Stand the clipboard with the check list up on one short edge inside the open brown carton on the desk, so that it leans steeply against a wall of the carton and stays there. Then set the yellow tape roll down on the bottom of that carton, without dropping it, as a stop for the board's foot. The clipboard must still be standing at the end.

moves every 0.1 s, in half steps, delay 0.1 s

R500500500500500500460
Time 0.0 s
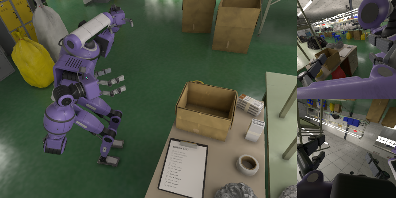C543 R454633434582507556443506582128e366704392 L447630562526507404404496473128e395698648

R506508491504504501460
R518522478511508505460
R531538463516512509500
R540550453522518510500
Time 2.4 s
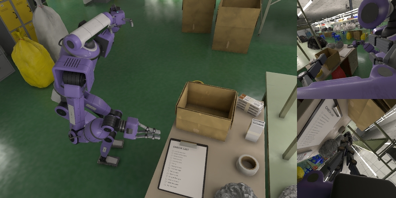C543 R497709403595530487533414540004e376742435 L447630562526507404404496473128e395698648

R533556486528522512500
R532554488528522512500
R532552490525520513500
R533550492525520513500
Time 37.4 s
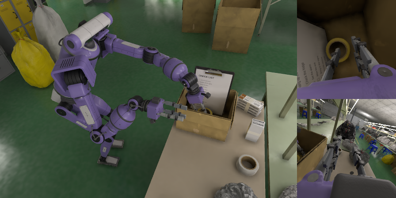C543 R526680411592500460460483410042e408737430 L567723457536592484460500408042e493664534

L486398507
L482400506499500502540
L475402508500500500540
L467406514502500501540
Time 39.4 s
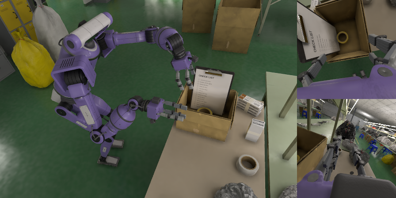C543 R526680411592500460460483410042e408738430 L546674466536592485460501408128e497643551

hold
hold
hold
hold
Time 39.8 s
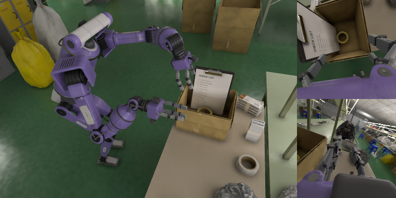C543 R526680411592500460460483410042e408738430 L546674466536592485460500408128e497643551

done
